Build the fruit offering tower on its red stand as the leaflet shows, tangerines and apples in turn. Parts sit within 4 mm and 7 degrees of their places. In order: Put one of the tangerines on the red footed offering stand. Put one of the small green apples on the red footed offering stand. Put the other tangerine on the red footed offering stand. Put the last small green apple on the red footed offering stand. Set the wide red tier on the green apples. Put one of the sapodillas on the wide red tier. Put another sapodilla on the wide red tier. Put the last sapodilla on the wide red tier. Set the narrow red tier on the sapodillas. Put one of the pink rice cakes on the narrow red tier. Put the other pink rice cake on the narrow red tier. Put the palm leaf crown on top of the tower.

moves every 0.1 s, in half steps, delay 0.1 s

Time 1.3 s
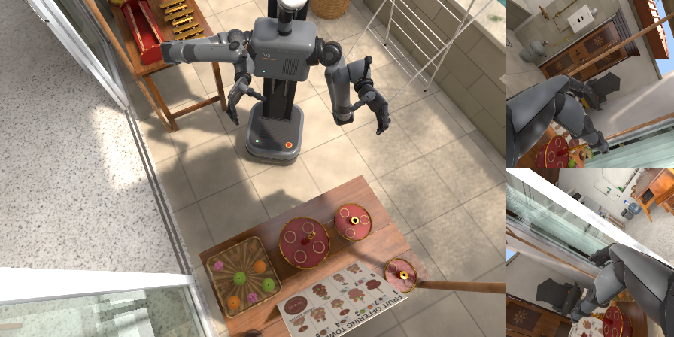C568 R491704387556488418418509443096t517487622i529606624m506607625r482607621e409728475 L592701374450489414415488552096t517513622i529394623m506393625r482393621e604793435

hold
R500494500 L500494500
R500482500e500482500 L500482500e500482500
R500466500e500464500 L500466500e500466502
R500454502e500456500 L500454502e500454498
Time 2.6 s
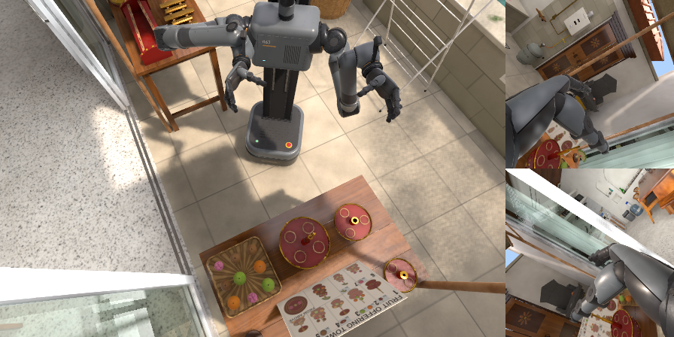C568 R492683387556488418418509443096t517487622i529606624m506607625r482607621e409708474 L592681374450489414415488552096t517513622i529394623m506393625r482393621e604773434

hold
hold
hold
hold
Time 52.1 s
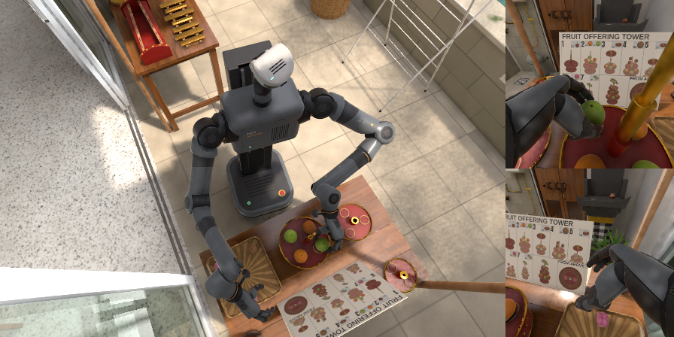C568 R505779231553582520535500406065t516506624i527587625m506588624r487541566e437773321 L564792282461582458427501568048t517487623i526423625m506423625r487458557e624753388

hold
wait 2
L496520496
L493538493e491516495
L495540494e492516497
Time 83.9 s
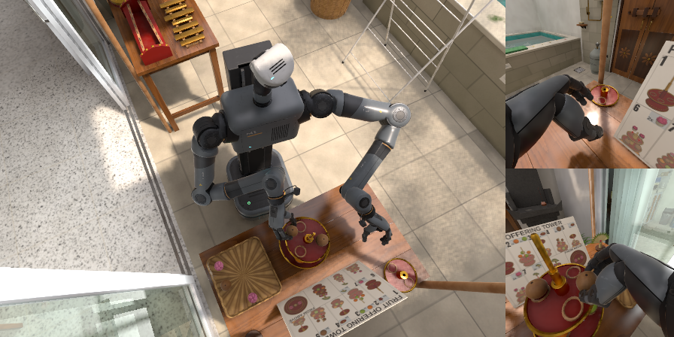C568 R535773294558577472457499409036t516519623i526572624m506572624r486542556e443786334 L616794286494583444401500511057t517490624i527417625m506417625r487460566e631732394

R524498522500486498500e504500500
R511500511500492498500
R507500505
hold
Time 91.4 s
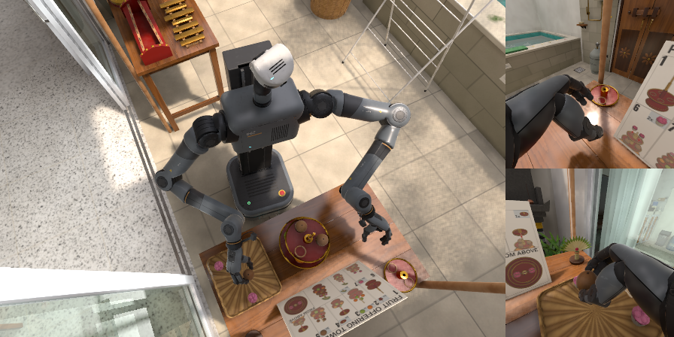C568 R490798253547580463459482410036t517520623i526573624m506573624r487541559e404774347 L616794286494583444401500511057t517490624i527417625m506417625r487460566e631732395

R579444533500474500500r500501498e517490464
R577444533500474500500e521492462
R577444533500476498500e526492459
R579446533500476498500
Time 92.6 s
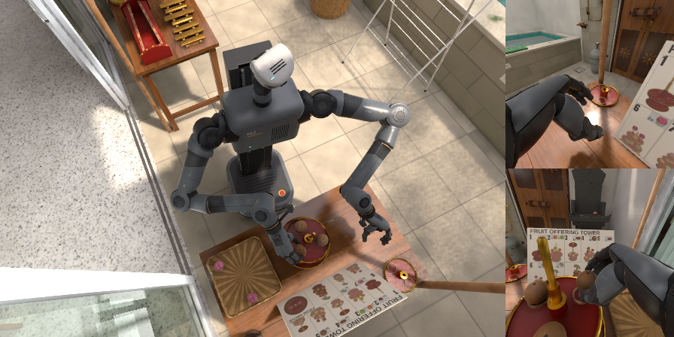C568 R537772274559580489506483402036t517520623i526573624m506573624r487542556e424770324 L616794286494583444401500511057t517490624i527417625m506417625r487460566e631732395

hold
R502500502
hold
hold
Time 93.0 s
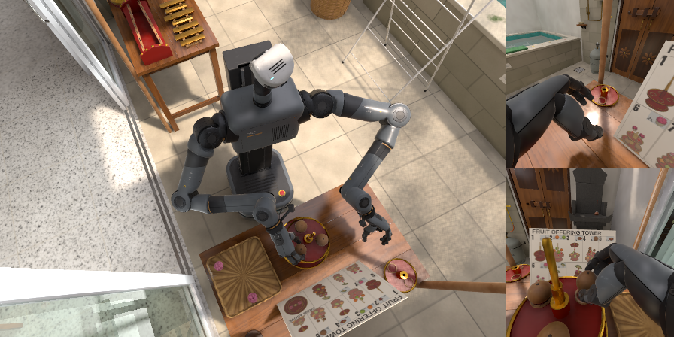C568 R538772274559580490506483402036t517520623i526573624m506573624r487542556e425770324 L616794286494583444401500511057t517490624i527417625m506417625r487460566e631732395

hold
R504516500500498500500
R510532497
R508536499
R502530500t501508499i500496500m500496499r500501500
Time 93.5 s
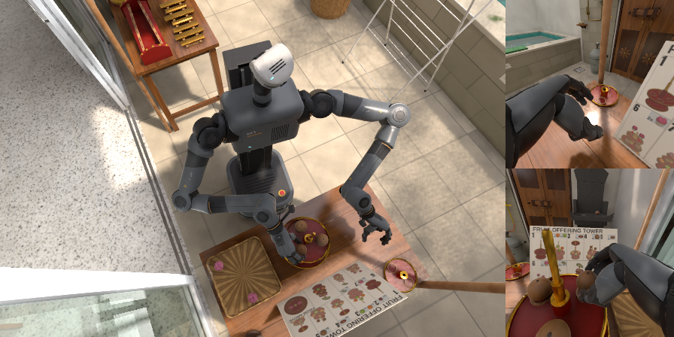C568 R539776274559580490507483402036t517520623i526573624m506573624r487542556e426772325 L616794286494583444401500511057t517490624i527417625m506417625r487460566e631732395

R500516500t500503500i500499500m500499500r500501500
Rt500499500i500501500m500501500r500499500
Rt500499500i500501500r500499500
Rt500498500i500502500m500502500
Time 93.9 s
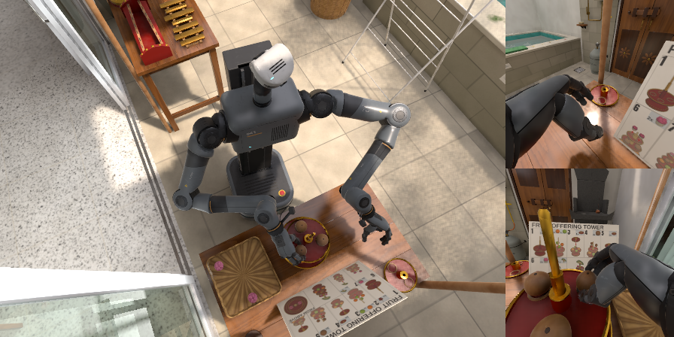C568 R539780274559580490507483402038t517519624i526574625m506573625r486543556e426773326 L616794286494583444401500511057t517490624i527417625m506417625r487460566e631732395

Rt500498500i500502500m500503500
Rt500495500i501506500m500506500r500500502
Rt500493500i501507500m500508500r500499505
Rr500498506
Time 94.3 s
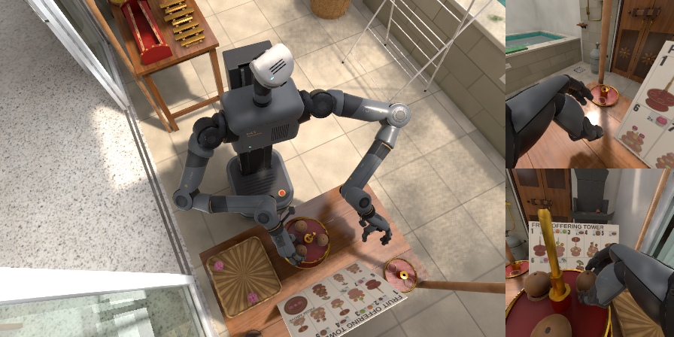C568 R539780274559580490507483402044t516516624i526577625m506577625r487542557e426773326 L616794286494583444401500511057t517490624i527417625m506417625r487460566e631732395

Ri500503500r500498506
Rr500500505
Ri500501500r500500504
R498496502 L502502500498498500500t500497500i500503500m500503500
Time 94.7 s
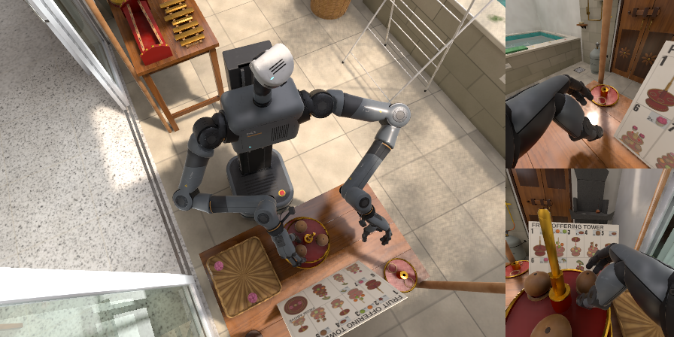C568 R539780274559580490507483402056t516510624i527583625m506583625r487540564e426773326 L616794286494583444401500511057t517490624i527417625m506417625r487460566e631732395

R490478503e491486493 L517508490t500495500i500505500m500505500
R478460500500502500500 L534518479498496500500m500505500
R461464490502508502500 L553526469496494500500t500496500i500504500
R450482479504516502500 L565534462494494501500t500497500i500502500m500502500
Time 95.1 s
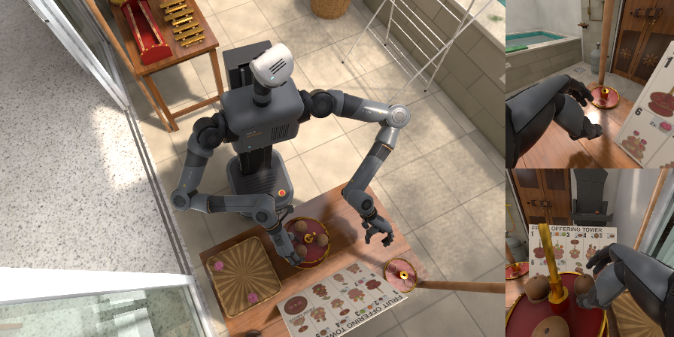C568 R537775274559580490506483402056t516510624i527583625m506583625r487540566e424771325 L620796283495582443400500509049t517486624i526421625m506421625r487460566e631733393

R445504471506522499500 L570536457492494499500t500499500
R447518467506524499500 L572536457492492499500t500498500i500502500m500502500e489524471
R450524462506524501500e483500512 L572536457492492501500t500499500i500501500m500500499
R452526462506524501500e489500509 L570536455492492499500
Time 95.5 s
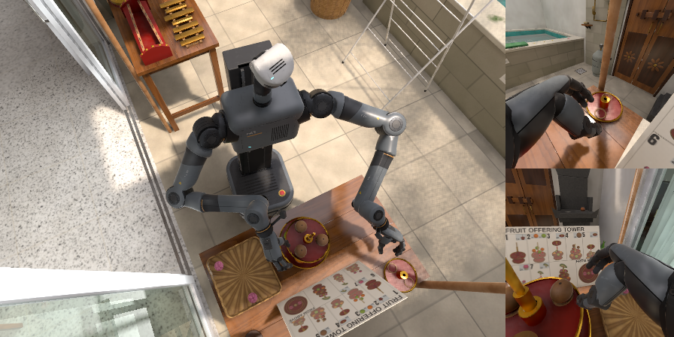C568 R525775268557581484491487401056t516510624i527583625m506583625r487540566e419771328 L635805274498579439400501504044t517484624i526423625m506423625r487460566e629739388

R454530462506524499500e493504511 L567534460492492499500m500499500
R456530462506524499500e495508511 L559528464494494499500
R456530464506526499500e499508510 L542518476496496498500
R456532464506526497500e499508510 L525512486
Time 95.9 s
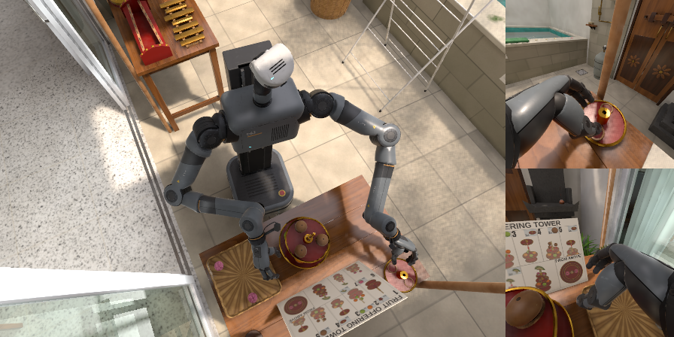C568 R515781259553582478473492404056t516510624i527583625m506583625r487540566e417771330 L649812264501576435400501499044t517483624i526424625m506423624r487460566e624746380

R458532464506524497500 L513506493498498500500
R458532464506524499500 L506504497
R461530466504524498500 L504500498
R463528469504522498500
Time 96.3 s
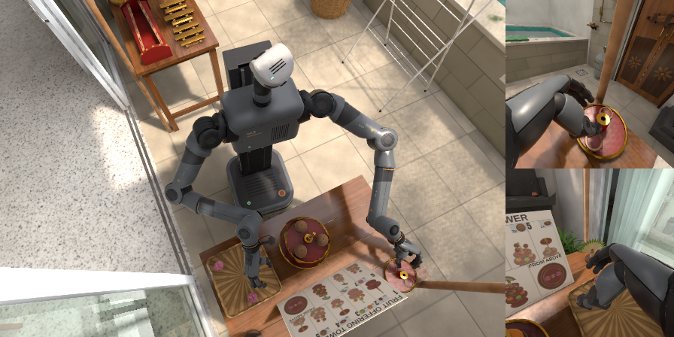C568 R504789250549582472453497412056t516510624i527583625m506583625r487540566e417774333 L653814262502575434400501498044t517483624i526424625m506423625r487460566e623748377

R474520478504516500500 L500500500
R485512487502508500500
R491506493500504500500
R496502496
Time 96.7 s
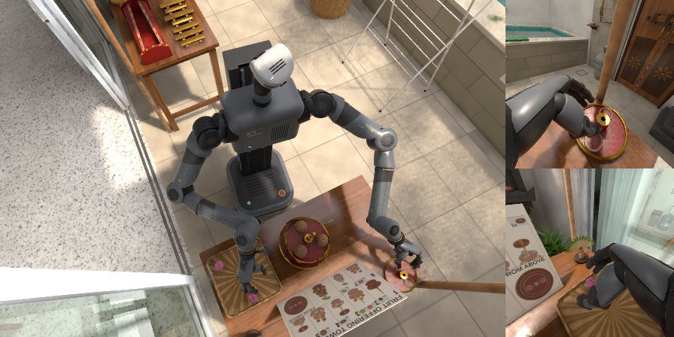C568 R499793245547582469445500417056t516510624i527583625m506583625r487540566e418775333 L653814262502575434400501497044t517483624i526424625m506423625r487460566e623748377

R498500498500502500500
hold
hold
L501516484
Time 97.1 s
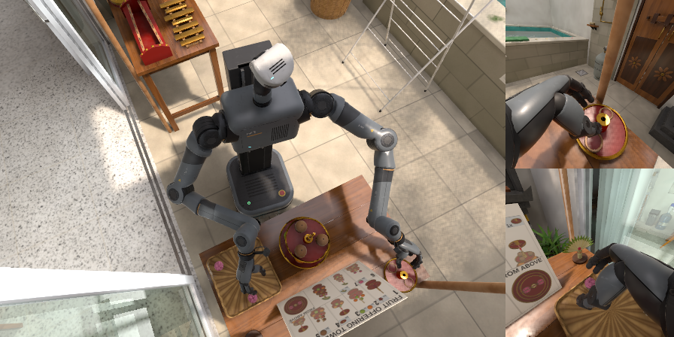C568 R498794245547582468444500417056t516510624i527583625m506583625r487540566e418775333 L653814262502575434400501497044t517483624i526424625m506423625r487460566e623748377

L501534470
L501542466
L501542470t500497500i500503500m500503500
L500536478t500491500i499508500m500509500
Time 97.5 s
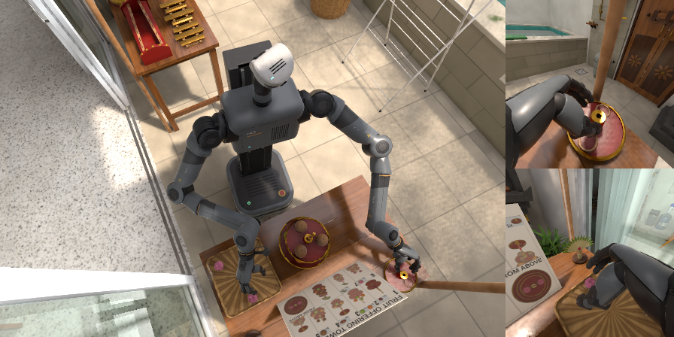C568 R498794245547582468444500417056t516510624i527583625m506583625r487540566e418775333 L653821257502575434400501498044t517483624i526424625m506423625r487460566e617753371

L501526486t500488500i499512500m500512500
L499514492t500498500i500501500m500501500
Lt501492498i500504499m500502499r500500499
Lt502481494i499508497m500505497r500500497
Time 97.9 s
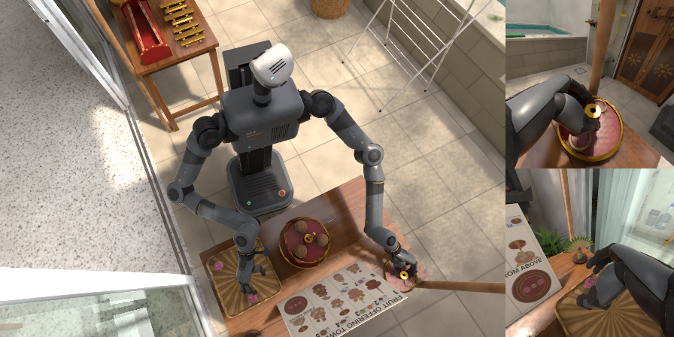C568 R498793245547582468444500417056t516510624i527583625m506583625r487540566e418775333 L653827253502575434400501498031t517477624i526429625m506430625r487460566e611757366

Lt502476493i499513497m500510496
Lt502478493r500500497
Lt502477493i499515496m500512496r500500497
L502498502r500500497
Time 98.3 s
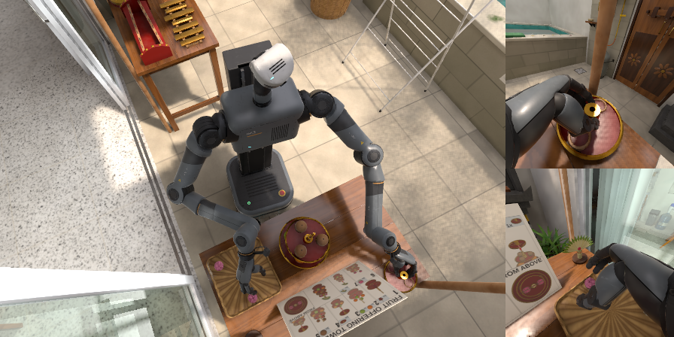C568 R498794245547582468444500417056t516510624i527583625m506583625r487540566e418775333 L653827253502575434400501498027t517474623i526430625m506431624r487460562e611757366

L500476502500502500500r500500497
L493450507500506500500t503476493m500511497r500500497
L480430520500518500500e557448549
L465424533500530500500e565436568
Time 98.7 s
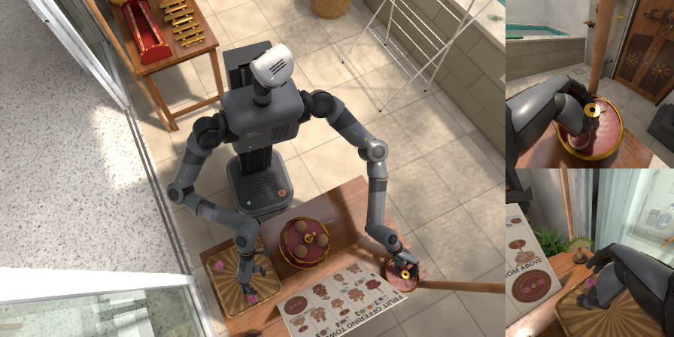C568 R498794245547582468444500417056t516510624i527583625m506583625r487540566e418775333 L652820254500575434400501501027t516474623i526430624m506431624r487460559e615754369

L457422538500536500500r500499498e557434573
L455426538500538500500
L455428536500538500500
L453430533502538502500m500511496r500498499
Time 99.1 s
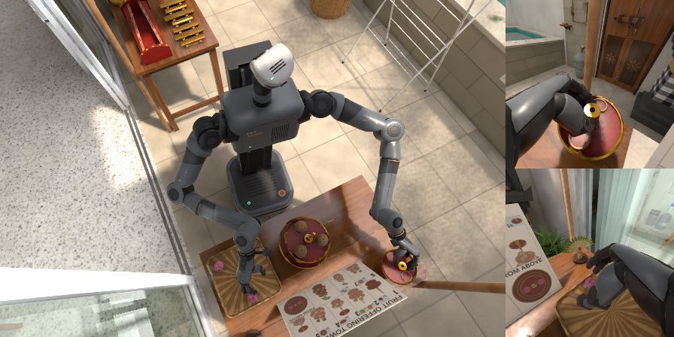C568 R498794245547582468444500417056t516510624i527583625m506583625r487540566e418775333 L642803263483575437404502527027t516474623i526430624m506431624r487459557e627740384

L451430531502538502500
L446432527500538500500
L442436522500536500500
L439436516500536500500e502440526
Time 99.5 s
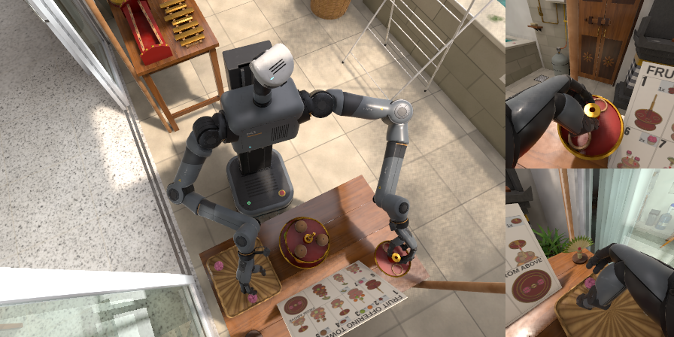C568 R498794245547582468444500417056t516510624i527583625m506583625r487540566e418775333 L631789270467576444415501552027t516474623i526430624m506431624r486457556e631728395

L437436512500538500500
L435438510500538502500
L433438510500538502500
L435438510500536500500
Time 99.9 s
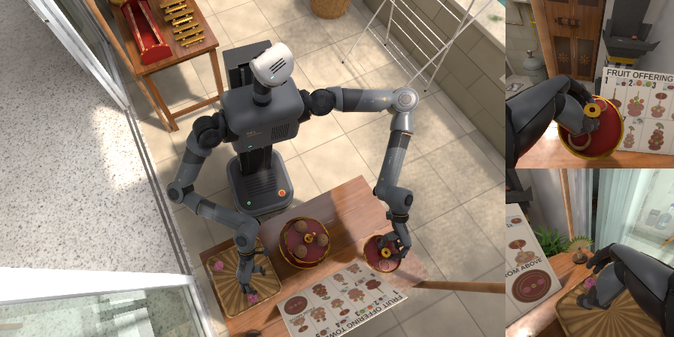C568 R498794245547582468444500417056t516510624i527583625m506583625r487540566e418774333 L616775273452576456433501574027t516474623i526430624m506431624r486457556e631716400

L432438508500536498500
L432440506502536500500
L432440508502536500500t505476493
L430440508500536500500
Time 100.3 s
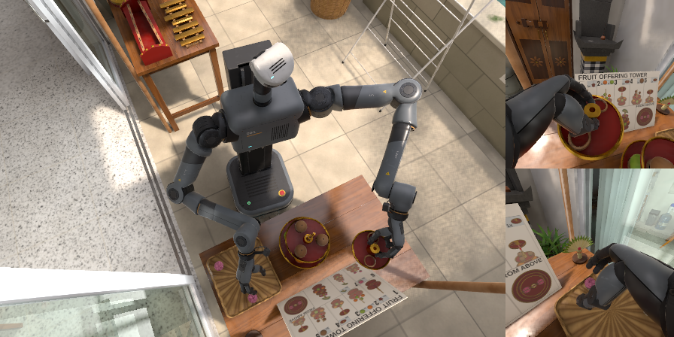C568 R498794245547582468444500417056t516510624i527583625m506583625r487540566e418774333 L602762275442576470455501589027t516474623i526430624m506432624r486457556e630706400

L428440509500538500500
L428440509502538500500
L428440509502536500500
L428442509500536500500
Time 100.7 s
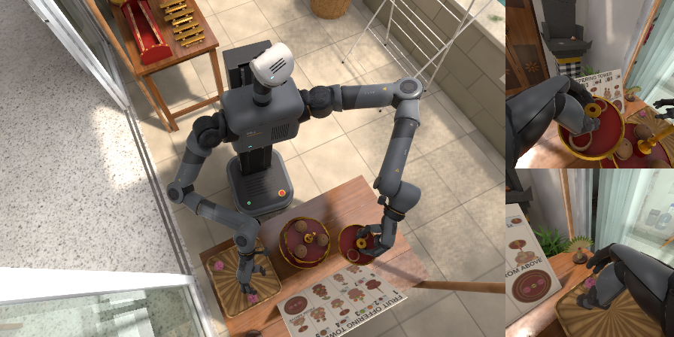C568 R498794245547582468444500417056t516510624i527583625m506583625r487540566e418774333 L586749278437576487481501598027t518475623i526430624m506432624r486457556e629703398

L427446509500538498500
L425452509500536498500e490492461
L421462509502536500500e488492459
L417472510502536500500e488496455
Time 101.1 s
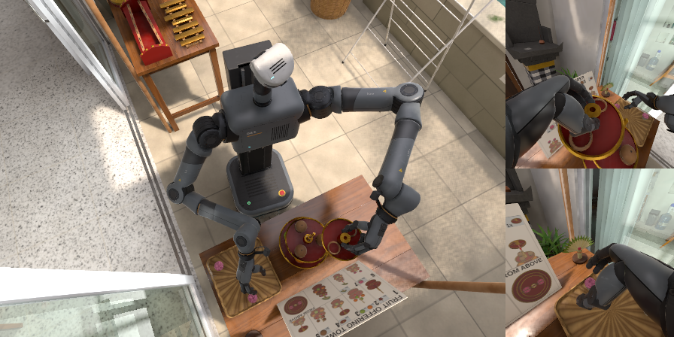C568 R498794245547582468444500417056t516510624i527583625m506583625r487540566e418775333 L570738281436577505509501600027t518475623i526430624m506432624r486457556e627701391

L417488512500532498500t502476492
L423502513500528498500
L445514513500518500500
L469516507
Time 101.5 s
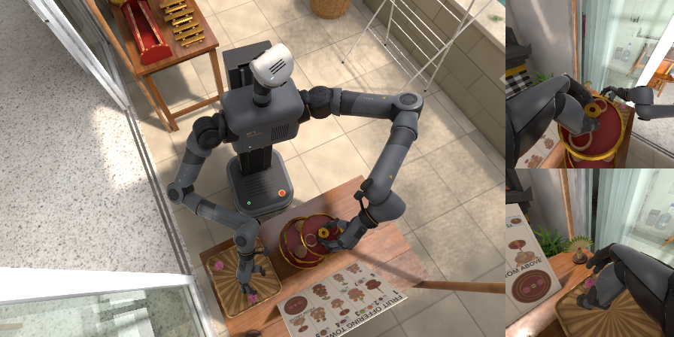C568 R498794245547582468444500417056t516510624i527583625m506583625r487540566e418775333 L552736284440578520532500595027t517474623i526430624m506432624r486457556e625701382

L486512503
L494508505
L496504502
hold
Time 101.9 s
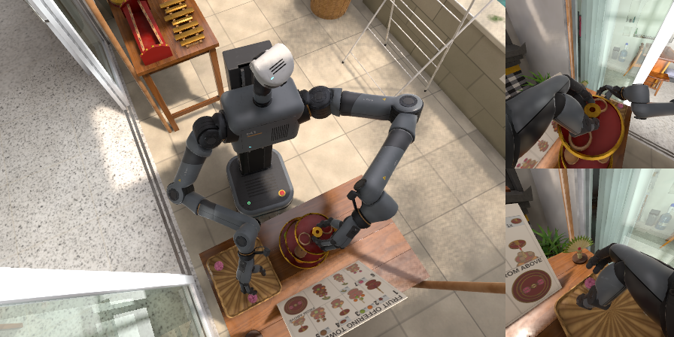C568 R498794245547582468444500417056t516510624i527583625m506583625r487540566e418775333 L549739285440577521533500594027t517474623i526430624m506432624r486457556e625702381

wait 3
L500500500
L500504502498500498500
L502508502
L502510502500500498500
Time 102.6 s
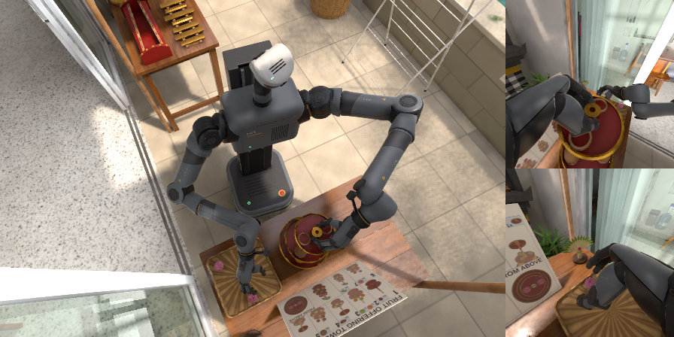C568 R498794245547582468444500417056t516510624i527583625m506583625r487540566e418775333 L549739285441578520533501594027t517474623i526430624m506432624r486457556e625702381

L500508500
L498508500
L500508500
L500508502
